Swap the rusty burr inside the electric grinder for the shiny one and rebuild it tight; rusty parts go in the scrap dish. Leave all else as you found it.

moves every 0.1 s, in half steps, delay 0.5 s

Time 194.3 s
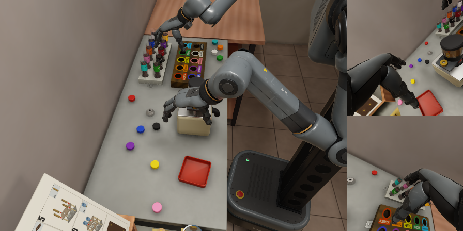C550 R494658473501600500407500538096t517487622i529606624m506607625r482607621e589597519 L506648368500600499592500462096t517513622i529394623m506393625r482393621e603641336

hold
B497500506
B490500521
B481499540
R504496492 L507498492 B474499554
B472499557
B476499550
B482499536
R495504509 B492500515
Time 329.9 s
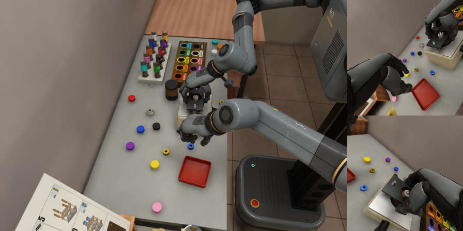C550 R516675413500600501401500514052t516509624i526578625m506577624r487541558e574623495 L511664360501600500586500449030t517476624i526430625m506429624r487460566e592599281

Le510590535
L500498503e507582538
Le502548526
hold
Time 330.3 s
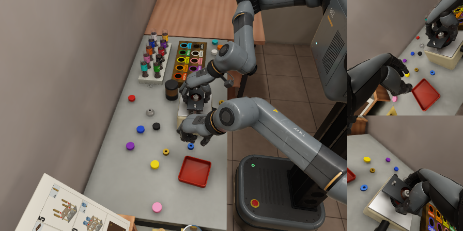C550 R516675413500600501401500514052t516509624i526578625m506577624r487542557e574623495 L511664359500600500586500449030t517476624i526430625m506429624r487460566e595616282

L500500500
hold
hold
R500488500
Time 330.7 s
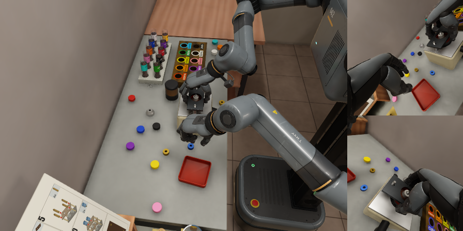C550 R516675413500600501401500514052t516509624i526578625m506577624r487542557e574623495 L511664359501600501586500449030t517476624i526430625m506429624r487460566e597636288

R500476500
R502466499
R502460499
R500448500e492476503
R501438504e495470509 L501500504t500498500i500502500m500502501
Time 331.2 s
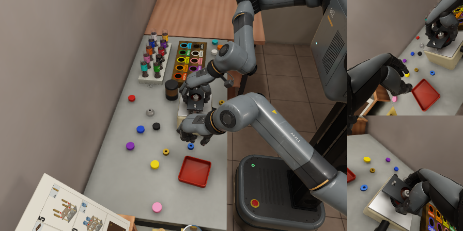C550 R516675413500600501401500514052t516509624i526578625m506577624r487542557e574623495 L511664360500600500586500449030t517476624i526430625m506429624r487460566e597638290

R502446529500496500500e509472528 L502498519t500497499i500503499m500501500
R502460554500492500500e528476552 L504498538500498500500t501491498i500506499m500504499r500500498
R503478582500488500500e548478572 L506498566498496501500t500499500i500501500m500501500r500500501
R505492600500486500500e568478584 L507498591498494501500m500501500r500500501
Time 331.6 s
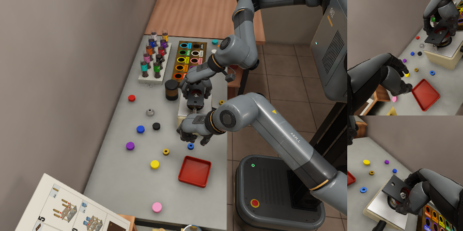C550 R516668412500600500401500514052t516509624i526578625m506577624r487542557e573621495 L511664360500600500586500449030t517476624i526430625m506429624r487460566e597638290

R507500606500484500500e580476583 L509498602500492500500
R506500605500484500500e583470574 L510498607500492500500
R506500605500484500500e587464566 L510498607500492500500t500501500
R505500600500484500500e586462555 L509498602500492500500
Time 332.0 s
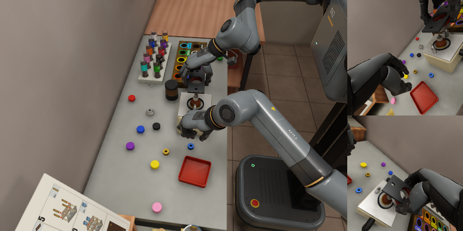C550 R516658420500600500400499510052t516509624i526578625m506577624r487542557e575615501 L511664365501600500587500450022t517471623i525434624m506432624r487459565e595638291

R505500598500484500500e578460541 L509498602500492500500
R504498590500486500500e570458531 L508498595501492502500
R506498569502490499500e548466519 L507498573
R503498546502494499500 L504498548500498500500
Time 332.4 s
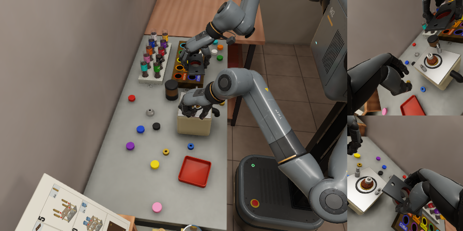C550 R518658443499600500400499498052t516509624i526578625m506577624r487542557e592610518 L513664387500600500589499455025t517474624i525432625m506432624r487460567e582644302

R500498520500496500500 L503500520500498500500
hold
hold
R502498499
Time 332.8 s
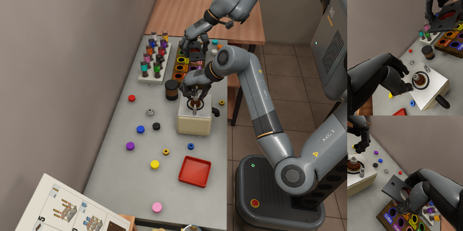C550 R519658464499600500401499487052t516509624i526578625m506577624r487542557e609602528 L515663409500600500592500460026t517474623i525432625m506432624r487460567e569649319

L500500500
L501500502
R501498502 L500508500
Rt503522497m500490498r500501500 L502524496
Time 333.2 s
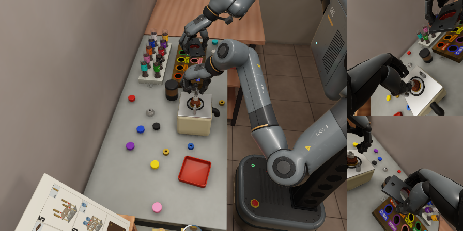C550 R519658468500600500401500484052t516509624i526578625m506577624r487542557e613598529 L515663413500600500592500462026t517474623i525432625m506432624r487460567e566649325

L504534495
L503534498
L500524500
L500512500
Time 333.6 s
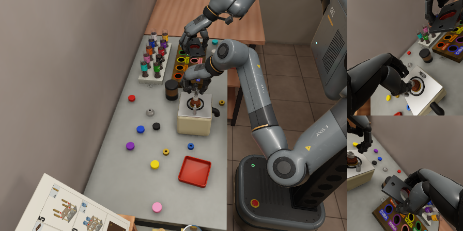C550 R519658468500600500401500484052t516509624i526578625m506577624r487542557e613598529 L515663413500600500592500462026t517474623i525432625m506432624r487460567e566649325

hold
hold
Rt501521498 Lt500495500i499506500m500505500
hold
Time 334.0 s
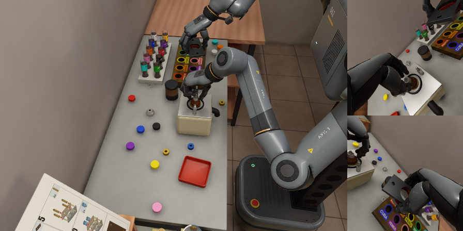C550 R519658468500600500401500484052t518509624i526578625m506577625r486543557e613598529 L515670412500600500592499462026t517474623i525432625m506432624r487460567e569651323

Li499506500m500505500
R500498497 Lt500496500i499506500m500505500
Lt500501500i499506500m500505500
Lt500501500i499506500m500505500
R500498500 L500500497i500501499m500505500
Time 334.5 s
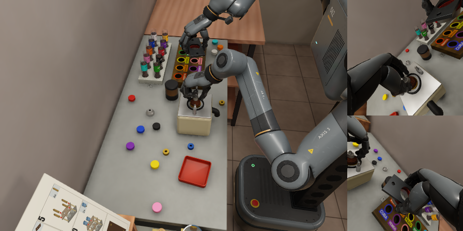C550 R519658468500600500401500484052t518509624i526578625m506577625r486543557e613598529 L515671412500600500592500462024t517474623i525433625m506433624r487460567e570651323

Li500500499m500505500
L502500499t500494499i500505499m500501499r500500499
Lt501489497i499508498m500502498r500500497
Lt501488497i499508498m500503497
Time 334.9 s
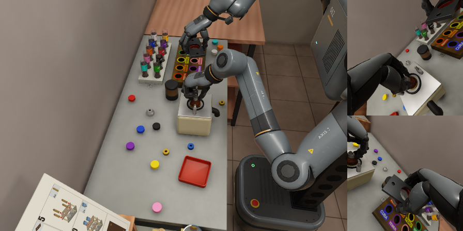C550 R519658467500600500401500484052t517509624i526578625m506577625r486543557e613599529 L515671412500600500592500461013t517470624i525441625m506439625r487460567e570651323

Rt500521498 Lt501490498r500500497
Lt501491498r500500497
Lr500500497
Lr500500497
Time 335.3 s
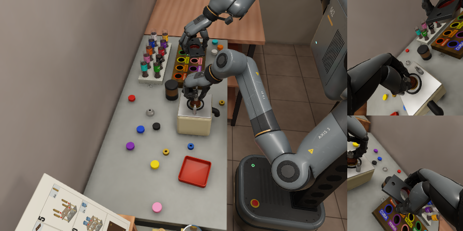C550 R519659468500600500401500484052t517509624i526578625m506577625r486543557e613599529 L515671412500600500592500461013t517472624i524442625m506443625r487460567e570651323

hold
Lt501490497r500500497
L502492499
L502478499t501489497i499508497r500499497
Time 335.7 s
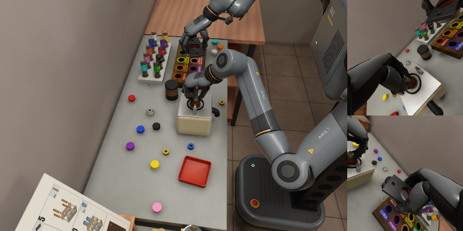C550 R519658468500600500401500484052t516509624i526578625m506577625r486543557e613599529 L515671412500600500592500461011t517470624i524443625m506442624r487459563e570651323

L500464497t501489497m500505498
L504456495t501488497r500499499
L508462484500496500500i499509497r500499499
L515476468500492500500r500499499
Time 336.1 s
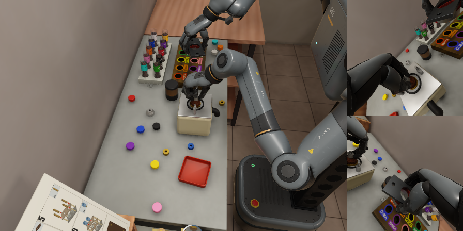C550 R519658468500600500401500484052t516509624i526578625m506577625r486543557e613599529 L515671412500600500592500461011t517470623i524443625m506442624r487459559e570651323

L526490449500488500500
L534502430500484500500
L538522422502480499500
L538548425499480498500t502487496
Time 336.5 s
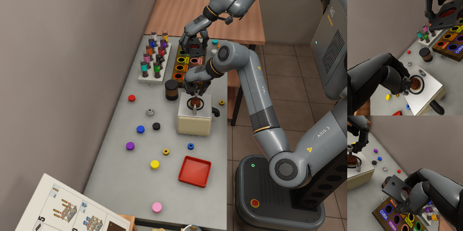C550 R519659468500600500401500484052t516509624i526578625m506577625r486543557e613599529 L516663412500600500592500462010t516470623i524443625m506442624r487458557e568650324

R501498502 L532568434499484498500
Rt502521498 L527582446500488500500
L520590461500490500500
L515596473500492500500e550502476
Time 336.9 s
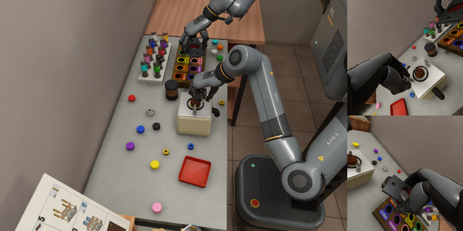C550 R519659468500600500401500484052t516509624i526578625m506577625r486543557e613599529 L521662400500600500596500471010t516470623i524443625m506442624r486457556e573650317

L508598481
L506596485500496500500
L505586491
L505568496
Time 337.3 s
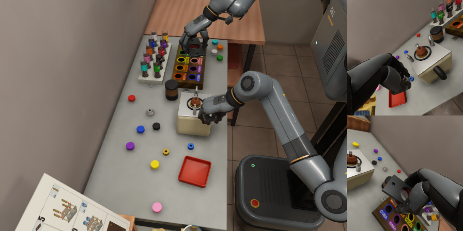C550 R519658468500600500401500484052t516509624i526578625m506577625r486543557e613598529 L528678386500600500598500483010t516470623i524443625m506442624r486457556e591652304

L502548499
L500528500
R500498497 L502516499
L502506499
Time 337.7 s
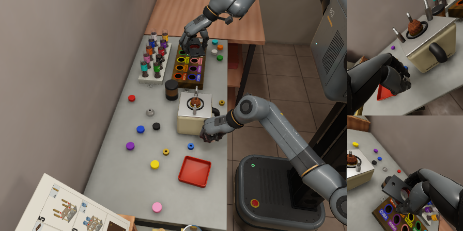C550 R519659468500600500401500484052t516509624i526578625m506577625r486543557e613599529 L530699382501600500599499486010t516470623i524443625m506442624r486457556e600653301

hold
R500498500
hold
Lt501493498i500504498m500502499
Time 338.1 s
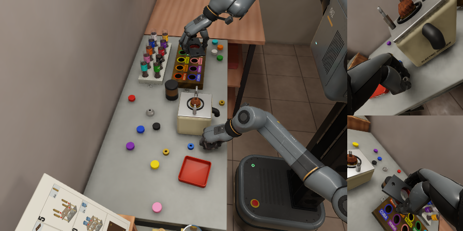C550 R519659468500600500401500484052t516509624i526578625m506577625r486543557e613599529 L530708382501600500599499486010t516470623i524443625m506442624r486457556e603655302

Rt503522498 Lt500499500i500499500m500501500
Lt500501500m500499500
Lt500501500i500498500m500498500
Lt500502500i500497500m500497500
L499502498t500502500i500496500m500497500
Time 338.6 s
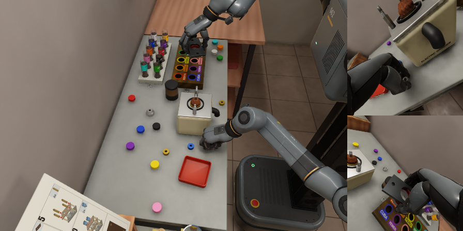C550 R519658468500600500401500484052t516509624i526578625m506577625r486543557e613599529 L530708382500600501599500486010t516470623i524444625m506442624r486457556e604655302

Lt501507500i501488500m500492500r500501504
Lt501508500i501487500r500501505
Li501487499r500501505
Lt501505500r500501506
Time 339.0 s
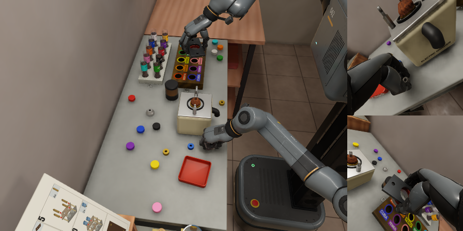C550 R519658468500600500401500484052t517509624i526578625m506577625r486543557e613599529 L530708382500600501599500486014t516472623i524442625m506441624r486457556e604655302

L502494499i500496500r500501505
L502484499t500497501i500501501r500501505
L500474500t500495500e491492495
Rt501521498 L500470500i500503500e489492493
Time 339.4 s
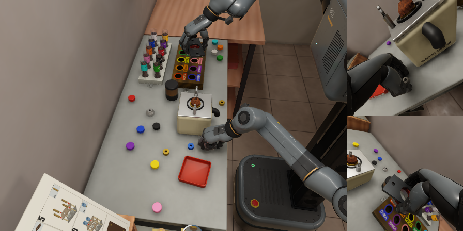C550 R519658468500600500401500484052t517509624i526578625m506577625r486543557e613599529 L530708382500600501599500486028t517477623i525432624m506433624r487459560e604655302

L500478500t500498500i500501500e493496498
L500488500t500494499i500502500m500502500r500500499e497498500
Lt500499500m500500501r500499500
Lt500498500m500501500r500500499
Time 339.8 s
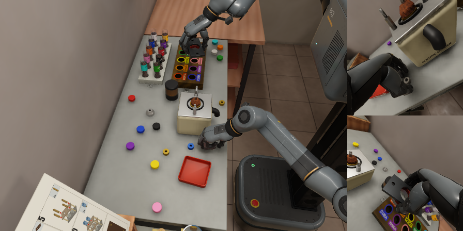C550 R519658468500600500401500484052t517509624i526578625m506577625r486543557e613599529 L530706382501600500599499486033t517479624i526427624m506432624r487460566e604654302

Lt500502500i500502500m500499500r500500501
Lt500502501i500500501
Lt499510502i501491502m500507494
Lt499523502i502479502m500518479
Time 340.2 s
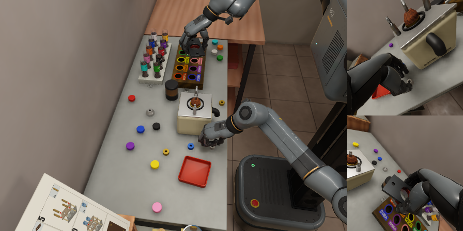C550 R519658468500600500401500484052t517509624i526578625m506577625r486543557e613599529 L530702382501600500599499486026t517473623i526429625m506433624r487460566e602653301

Lt500529500i503469499m500521464
Lt500529497m500513462
Lt501519496i502486497m500505475
Rt500521498 Li501494498m500503489
Lm500502493
hold
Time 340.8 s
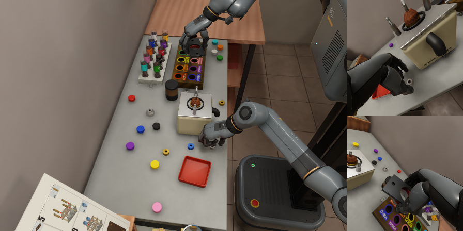C550 R519658468500600500401500484052t517509624i526578625m506577625r486543557e613599529 L530702382501600500599499486040t516488626i527416627m506446611r487460567e602653301

Lt500501500i500499500
hold
hold
L500484503t500488502i499510502
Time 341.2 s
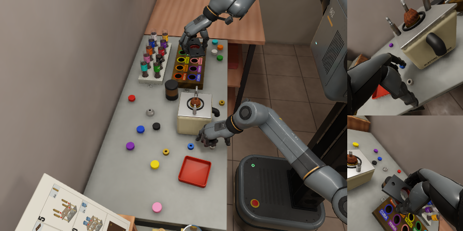C550 R519658468500600500401500484052t517509624i526578625m506577625r486543557e613599529 L530702382501600500599499486069t517512622i529396624m506456579r487460567e602653301

L498464507i499511501
R501498502 L495436509i499511500
L494416512t500492499i499510496
L492404516t500491494i499512490e456494512
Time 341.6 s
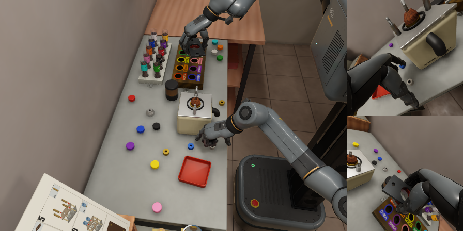C550 R519658468500600500401500484052t516509624i526578625m506577625r486543557e613599529 L530702382501600500599499486071t517513622i529395624m506456575r487460567e602653301

Rt502522498 L491398517t500489489i499513485e445494517
L489396521t500488485i500507489
L485402529499502498500t500495498i500501501r500500499
L472430552t500501499i500500498
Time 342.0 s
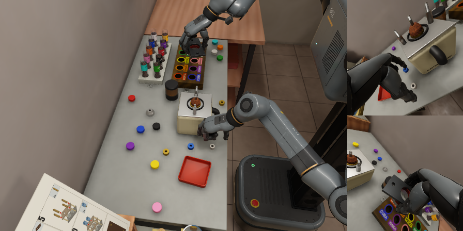C550 R519658468500600500401500484052t516509624i526578625m506577625r486543557e613599529 L529692383500600501599500486053t517501624i528407625m506456575r487460567e600653302

R500498500 L462462575500502500500t500499498i500500499
L457494584t500497497i500503497m500500499
L459514580498502501500t500500497i500501498m500500501
L468518560t500501500i500501499m500500501
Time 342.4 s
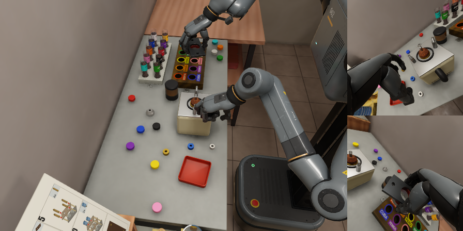C550 R519659468500600500401500484052t516509624i526578625m506577625r486543557e613599529 L527670388500600501599500486031t517487612i527421611m506456575r487460567e589652305

L480512539501502502500t500498500i500503499m500500499r500500499
L491506517t500500499i500499500m500500499r500500501
L498502504t500497499i500502499r500500499
R500498497t503521498 Lt500500497i500499499m500500501r500500501
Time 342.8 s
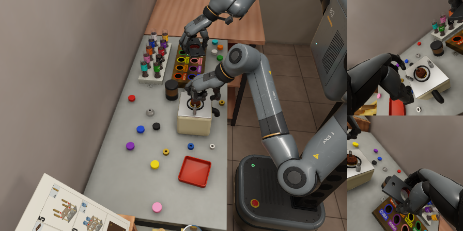C550 R519659468500600500401500484052t516509624i526578625m506577625r486543557e613599529 L519664403501600500599499485030t517486611i527422611m506456574r487460566e573653321

hold
R500498500 L502502499
L502512499i500499500
L502526499e507500489
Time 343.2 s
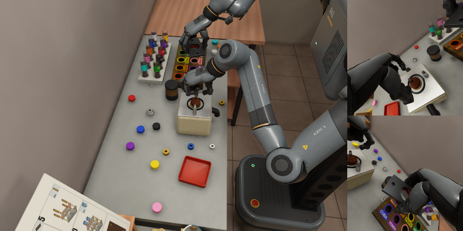C550 R519659468500600500401500484052t516509624i526578625m506577625r486543557e613599529 L515666411501600500599499484029t517485610i527423610m506456574r487460566e568653329

L500540500
L500550500
L502546499
R501498502 L502538499
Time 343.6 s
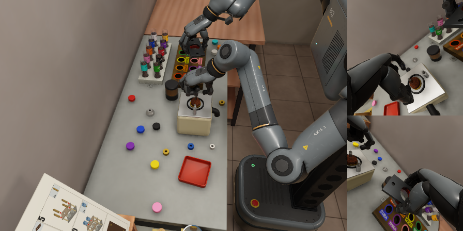C550 R519659468500600500401500484052t517509624i526578625m506577625r486543557e613599529 L515667411500600500599500484029t517485608i527423609m506456575r487460567e568653328

L501530502
L500524500
hold
L503510500
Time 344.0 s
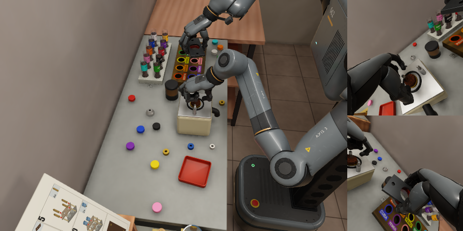C550 R519659468500600500401500484052t517509624i526578625m506577625r486543557e613599529 L515676411501600500599499484029t517485608i527423609m506456575r487460567e571654327

Lt500495500i500505501
hold
hold
Rt501522498 Lt500496500i500505500
